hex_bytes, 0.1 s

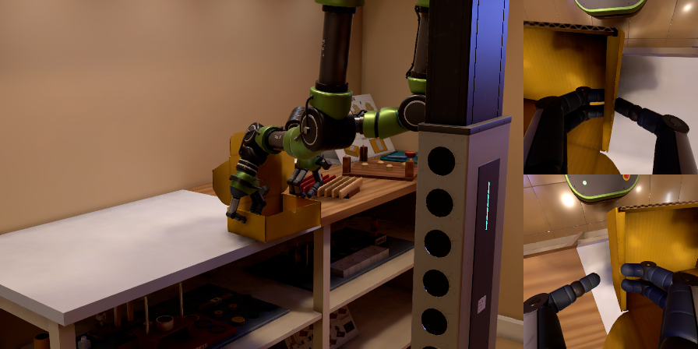R 123 494 1960, -15 98 -10, -69 -18 -70, 25, tips 0 -22 129, 12 20 128, -12 20 129. L -48 518 1793, 4 98 19, -71 16 -68, 4, tips 0 11 129, 12 -10 130, -12 -10 130. Base. Camera 563, 0 21 98, 100 1 0

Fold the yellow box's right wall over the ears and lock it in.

80A7F9815800800800C90800800800800800800800810807800800800800800800FFF800800800800800800800800800800800800
